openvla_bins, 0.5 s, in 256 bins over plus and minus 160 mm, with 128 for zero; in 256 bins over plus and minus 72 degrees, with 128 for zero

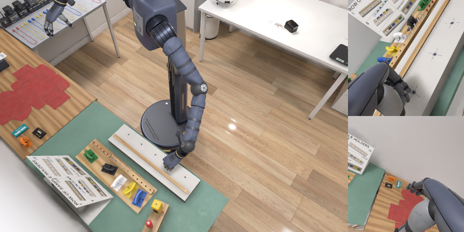R -586 -442 1293, 4 55 84, -79 53 -31, 96, tips 15 -12 123, 21 106 124, 4 106 125, -13 107 122, -28 104 102. L -22 285 1455, 3 55 83, 93 -32 17, 0, tips 21 -44 80, 16 -52 126, 6 -44 74, -10 -40 66, -22 -38 60. Base. Camera 1444, -3 -55 -84

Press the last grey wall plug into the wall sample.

128 128 128 128 128 128 255 128 128 128 128 128 128 128 128 128 128 128 128 128 128 128 134 127 118 128 126 125 0 128 128 128 129 130 127 128 128 128 128 128 128 128 128 128 128 128 128
